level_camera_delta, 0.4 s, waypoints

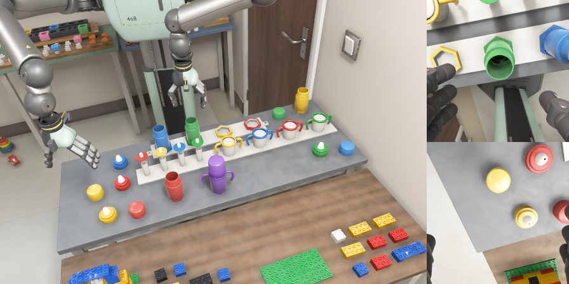R -502 720 720, 0 100 0, 100 0 5, 126, tips 0 -75 145, 23 74 147, 0 74 147, -23 74 147. L -146 725 1011, 0 100 0, -100 0 -4, 85, tips 0 52 145, 23 -50 146, 0 -50 147, -23 -50 146. Base. Camera 933, -5 68 73, 100 7 0

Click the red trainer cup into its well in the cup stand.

R500500500500500500500i500500500m500500500r500500500 L500500500500500500501t500501500i500500500m500500500r500500500 B489501573
